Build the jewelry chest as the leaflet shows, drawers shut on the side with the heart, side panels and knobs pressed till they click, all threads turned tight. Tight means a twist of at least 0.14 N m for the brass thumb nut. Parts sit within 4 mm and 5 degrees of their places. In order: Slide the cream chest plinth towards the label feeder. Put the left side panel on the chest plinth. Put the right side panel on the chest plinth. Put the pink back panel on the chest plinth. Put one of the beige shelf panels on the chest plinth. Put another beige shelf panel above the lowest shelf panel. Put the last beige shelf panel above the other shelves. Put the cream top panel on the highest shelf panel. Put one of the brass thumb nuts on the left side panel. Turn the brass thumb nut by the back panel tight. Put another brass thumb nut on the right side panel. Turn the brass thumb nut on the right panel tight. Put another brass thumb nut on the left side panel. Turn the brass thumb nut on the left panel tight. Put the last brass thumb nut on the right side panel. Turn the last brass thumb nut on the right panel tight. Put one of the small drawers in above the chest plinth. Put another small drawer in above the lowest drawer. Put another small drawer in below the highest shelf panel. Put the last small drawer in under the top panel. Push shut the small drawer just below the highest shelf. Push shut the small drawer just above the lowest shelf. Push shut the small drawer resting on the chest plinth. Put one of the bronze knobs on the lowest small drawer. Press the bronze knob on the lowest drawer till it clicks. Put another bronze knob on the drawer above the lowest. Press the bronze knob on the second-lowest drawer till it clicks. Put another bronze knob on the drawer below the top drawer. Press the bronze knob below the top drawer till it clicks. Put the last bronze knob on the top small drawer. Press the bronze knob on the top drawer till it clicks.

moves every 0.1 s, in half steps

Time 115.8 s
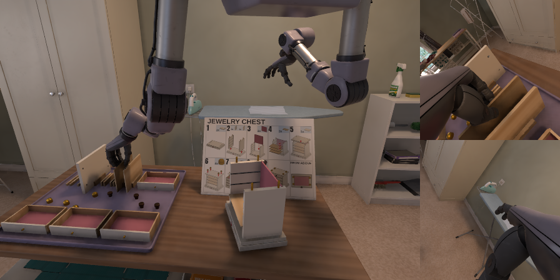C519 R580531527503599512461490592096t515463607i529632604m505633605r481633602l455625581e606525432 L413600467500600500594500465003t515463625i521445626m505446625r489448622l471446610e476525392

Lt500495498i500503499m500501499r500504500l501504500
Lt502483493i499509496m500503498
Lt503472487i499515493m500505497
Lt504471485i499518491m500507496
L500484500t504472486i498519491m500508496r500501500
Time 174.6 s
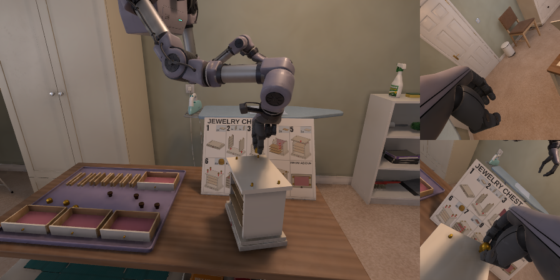C519 R540567422500600500500500600011t515531625i522559626m505555626r488543556l472540551e480505443 L576531572512599503408510538025t515473624i522433625m505434625r487433622l468432610e480525597

R498516501
R499516503
R501512502
R500510500
R500508500
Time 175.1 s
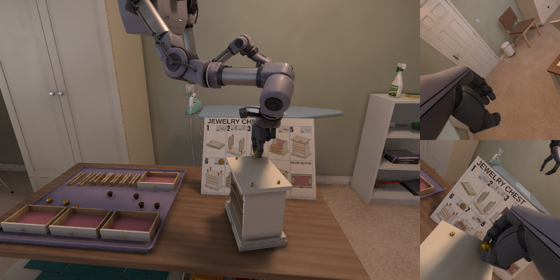C519 R540570422500600500500500600011t515531625i522559626m505554625r488543556l472540551e481505443 L576531572512599503408510538025t515473624i522433625m505434625r487433622l468432610e480525597

R500508500t501512497i499492497m500497498
Rt501513497i499491497l500500499
hold
Ri499492497
R501504502
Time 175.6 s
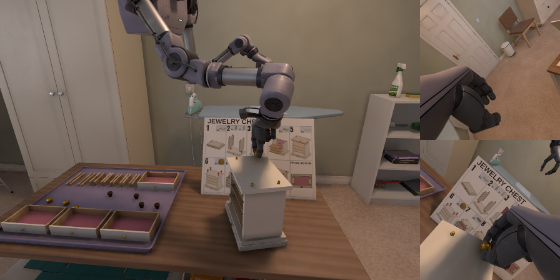C519 R540570422500600500500500600010t515532625i522560625m505554624r488543556l472540551e481505443 L576531572512599503408510538025t515473624i522433625m505434625r487433622l468432610e480525597

R499494503
R499484503
R498486501t500510497i499491497m500498500
Rt500509498i499492498m500499500
hold
